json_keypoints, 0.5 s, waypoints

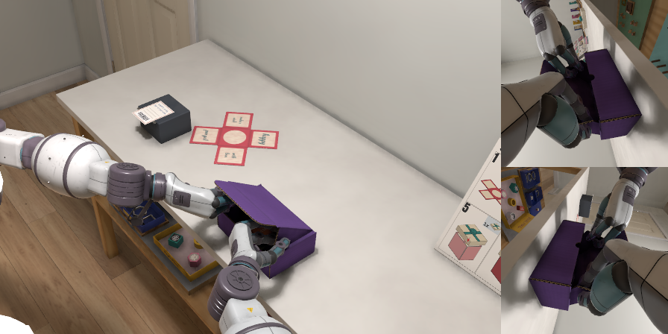R 747 -84 99, 93 -3 -36, 9 98 15, 0, tips 19 43 152, 30 59 154, 6 66 153. L 749 90 102, 93 6 -36, -12 98 -16, 0, tips 19 -44 152, 30 -60 153, 6 -68 153. Base. Camera 156 -718 1034, 48 60 -64, 78 -63 0
{"right": {"points": [635.2, -80.4, 142.9, 745.9, -93.7, 97.6, 747.8, -74.0, 100.7], "thumb": [19.4, 43.4, 151.8], "index": [29.9, 59.5, 153.6], "middle": [6.0, 66.0, 152.9]}, "left": {"points": [637.1, 83.1, 144.9, 747.5, 100.1, 100.0, 750.0, 80.5, 103.2], "thumb": [19.3, -43.8, 152.0], "index": [30.1, -59.7, 153.4], "middle": [6.1, -67.5, 153.2]}, "base": [0.0, 0.0, 0.000]}

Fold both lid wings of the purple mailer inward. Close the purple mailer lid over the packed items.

{"right": {"points": [629.7, -83.1, 116.2, 745.0, -95.9, 83.6, 746.2, -76.1, 86.4], "thumb": [28.4, 58.4, 147.8], "index": [29.1, 46.4, 147.1], "middle": [6.0, 65.1, 152.6]}, "left": {"points": [632.1, 85.2, 120.1, 746.9, 102.0, 87.9, 748.8, 82.3, 90.7], "thumb": [29.1, -58.8, 147.0], "index": [29.1, -46.3, 147.6], "middle": [6.1, -66.5, 153.1]}, "base": [-0.2, 0.0, 0.000]}
